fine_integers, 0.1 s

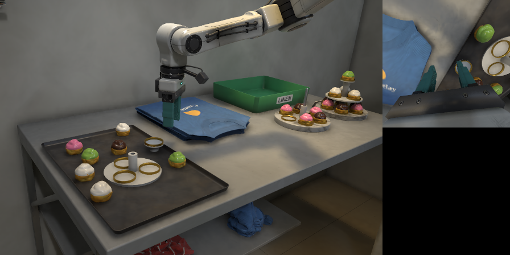R 786 39 86, 0 -1 -100, -40 92 0, 51. Base. Camera 196 719 410, 57 -74 -36, -78 -62 5
78593,3949,8550,6437,-30719,87,5101,0,0,0

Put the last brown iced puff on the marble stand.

81754,9817,8311,6467,-30764,59,5101,10,-16,0
